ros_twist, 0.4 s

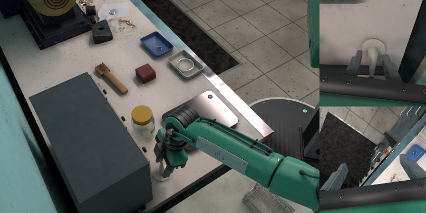R 531 -236 302, 0 0 -100, 0 100 0, 110. L 534 525 42, 22 16 -96, -56 83 1, 44. Camera 433 927 893, 15 -58 -80, -97 -22 -2

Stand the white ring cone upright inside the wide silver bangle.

right_twist: {linear: {x: 0.000, y: 0.000, z: 0.000}, angular: {x: 0.00, y: 0.00, z: 0.00}}
right_gripper: {position: 0.110}
left_twist: {linear: {x: 0.002, y: 0.002, z: -0.014}, angular: {x: 0.00, y: 0.00, z: 0.00}}
left_gripper: {position: 0.044}
